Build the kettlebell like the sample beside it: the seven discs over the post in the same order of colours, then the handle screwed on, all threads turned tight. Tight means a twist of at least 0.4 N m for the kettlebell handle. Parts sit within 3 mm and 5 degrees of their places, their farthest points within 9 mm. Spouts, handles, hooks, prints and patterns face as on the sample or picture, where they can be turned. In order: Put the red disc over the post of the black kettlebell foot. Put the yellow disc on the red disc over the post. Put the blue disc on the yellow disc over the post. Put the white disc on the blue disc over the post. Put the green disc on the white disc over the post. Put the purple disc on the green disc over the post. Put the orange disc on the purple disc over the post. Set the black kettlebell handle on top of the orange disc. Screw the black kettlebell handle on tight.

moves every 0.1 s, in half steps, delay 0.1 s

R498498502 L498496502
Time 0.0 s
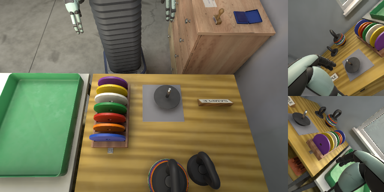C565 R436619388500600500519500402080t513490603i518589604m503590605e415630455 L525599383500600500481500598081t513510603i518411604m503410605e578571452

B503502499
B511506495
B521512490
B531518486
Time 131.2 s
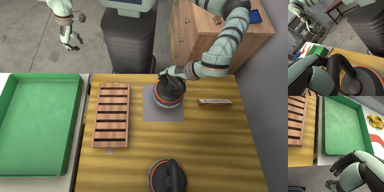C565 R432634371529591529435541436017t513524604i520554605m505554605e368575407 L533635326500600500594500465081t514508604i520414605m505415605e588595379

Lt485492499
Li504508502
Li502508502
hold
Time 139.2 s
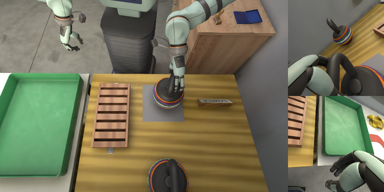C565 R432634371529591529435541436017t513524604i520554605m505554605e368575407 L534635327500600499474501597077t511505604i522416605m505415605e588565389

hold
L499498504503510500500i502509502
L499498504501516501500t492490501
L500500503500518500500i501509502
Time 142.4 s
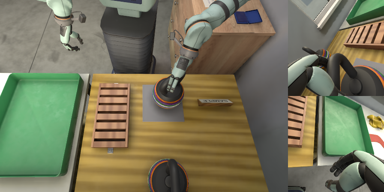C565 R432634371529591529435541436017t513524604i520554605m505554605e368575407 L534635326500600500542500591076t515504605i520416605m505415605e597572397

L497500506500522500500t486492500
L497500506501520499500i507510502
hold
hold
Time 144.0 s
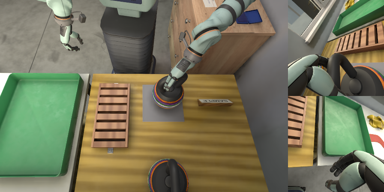C565 R432634371529591529435541436017t513524604i520554605m505554605e368575407 L534634326500600500567500574080t517508604i519415605m505415605e597573397

L496500507500526497500t482486501i507512502
L497500506500526500500i506512502
L499500504500524500500
L499500504499524499500t486485501
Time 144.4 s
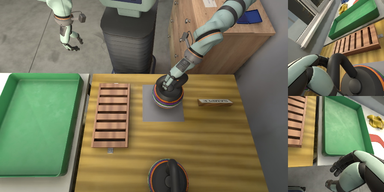C565 R432634371529591529435541436017t513524604i520554605m505554605e368575407 L534634326499600500575501566080t514508604i520416605m505415605e597574396

L499500504500524500500t484484501
L499500504500520500500t482484500
Lt481484500
hold
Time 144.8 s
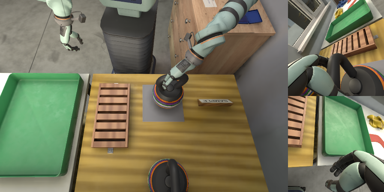C565 R432634371529591529435541436017t513524604i520554605m505554605e368575407 L534635326500600500580500560077t514505605i520416605m505415605e597575396

Lt484487499
hold
Lt484489499
Li506510502
Lt484491499
hold
Lt484492500
L499500504501518499500i505510503
L499500504501526499500t484491500
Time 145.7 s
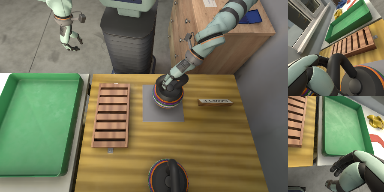C565 R432634371529591529435541436017t513524604i520554605m505554605e368575407 L534634326500600500581500559080t516508604i520414605m505415605e597575395

L499500504500530500500e490500485
L499502504499534499500t481486500i507516504
L499502504499532499500t483485500i505516503
L499502504501530499500t484484500i504517503
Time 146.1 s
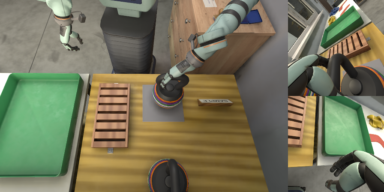C565 R432634371529591529435541436017t513524604i520554605m505554605e368575407 L533634326499600499589501546081t511508604i522414605m505415605e596575394

L499502504501530499500t487485500
L499500504500528497500
L499500504500522497500
Lt484487500i506511502
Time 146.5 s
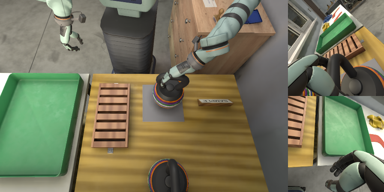C565 R432635371529591529435541436017t513524604i520554605m505554605e368575407 L534635326499600500593501536077t516505604i518417606m505415605e595576392

L497500506499514499500t483488500i507511502
Lt483488500
L499500504500516497500i508510502
L497500506500528497500
L497500506499542499500
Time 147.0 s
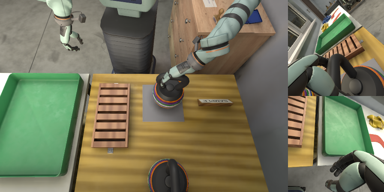C565 R432634371529591529435541436017t513524604i520554605m505554605e368575407 L533634326500600500595500531077t517506604i519416606m505415605e595576392

L497500506500548500500
L499500504500548500500
L499500504499548499500t485489500
L499500504499548499500i506510501
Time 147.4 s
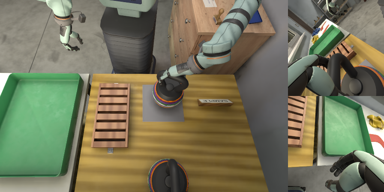C565 R432634371529591529435541436017t513524604i520554605m505554605e368575407 L533634327500600500600500504077t515505605i521416606m505415605e592578387

L497500503501548499500e480536462
L497500503501548499500e480554462
L497500503499548499500
L497500503499546499500i506507502e479556467
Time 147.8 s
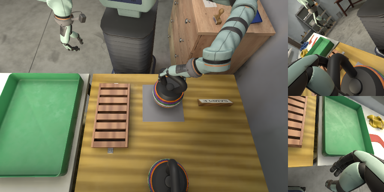C565 R432635371529591529435541436017t513524604i520554605m505554605e368576407 L533635327500600500597500476076t515505605i521418605m505415605e590586382

L497500503500532500500
Li505506502e488522486
hold
hold
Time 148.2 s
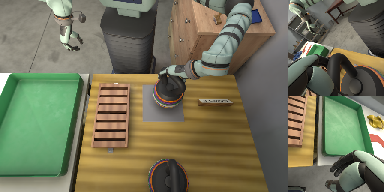C565 R432634371529591529435541436017t513524604i520554605m505554605e368575407 L533634327500600500594500467078t514505605i522414605m505415605e589591380

L500500503499498499500i504510502
L500500506499488499500i503510502
L500500506500482500500
L500500506500480500500t492490501i501508501
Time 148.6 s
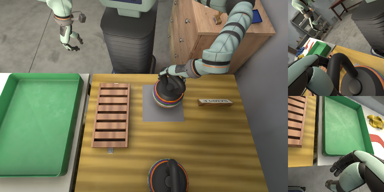C565 R432634371529591529435541436017t513524604i520554605m505554605e368575407 L533635327500600500598500478074t506503604i524417606m505415605e591591382

L499500504499478499500t496491501
L499494504499474499500t500494502
L499466504500470500500t503496501i499502500
L499438501500468500500t504500501i498498500
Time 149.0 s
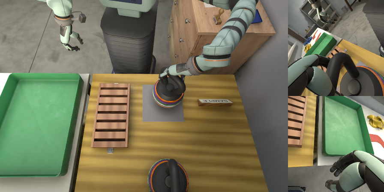C565 R432634371529591529435541436017t513524604i520554605m505554605e368575407 L533632327500600500600500499065t504497606i524424607m505415605e595588387

L499430501499466499500t506504500i497494499
L499440504500460500500t506508499i497493499
L500464503500434500500t506508499
L503486503500408500500
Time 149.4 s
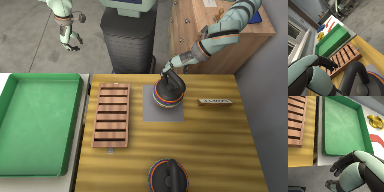C565 R432634371529591529435541436017t513524604i520554605m505554605e368575407 L534621327501600500593499536074t511503605i520417606m505415605e598582393

L503494503499396501500i500499500
L502496504499394501500i500499500
L499498504500394500500
L500498503500394500500
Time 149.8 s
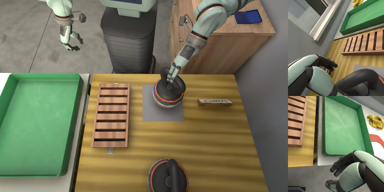C565 R432634371529591529435541436017t513524604i520554605m505554605e368575407 L534621328500600501540499592077t513505605i520416606m505415605e600578398

L500496503499394499500e467482459
L500496503499392499500
L499496504499392499500
L499496504499394499500
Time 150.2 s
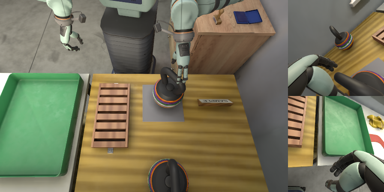C565 R432634371529591529435541436017t513524604i520554605m505554605e368575407 L534621328499600500470499595078t513506605i520416606m505415605e594575391

L499496504500394497500
L496498504503398497500e404432457
L495498506503414497500e392394487
L499494507500432497500e386386508
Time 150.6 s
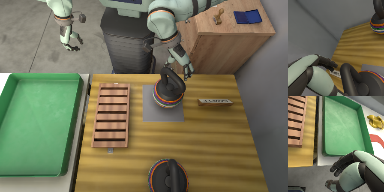C565 R432635371529591529435541436017t513524604i520554605m505554605e368575407 L534622329499600501409499541078t513506605i520416606m505415605e572559380

L502490504500442497500e385406515
L503492503499450499500e397438511
L504494501499472499500e442474503
hold
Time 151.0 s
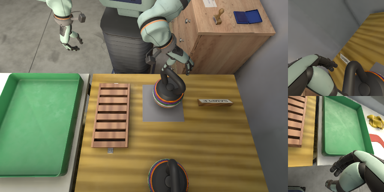C565 R431634371529591529435541436017t513524604i520554605m505554605e368575407 L534620329500600500400500507078t513506605i520416606m505415605e553544383

hold
hold
hold
L499516501500494500500e483506489
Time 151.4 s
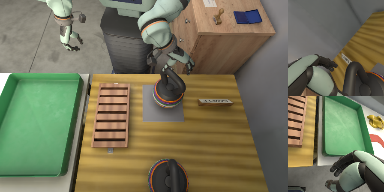C565 R432634371529591529435541436017t513524604i520554605m505554605e368575407 L534620329500600500400500507078t513506605i520416606m505415605e552544383

L497538500500490500500e467508483
L497554500500492500500e468516478
L500560503500500500500e479522475
L503542503500514500500
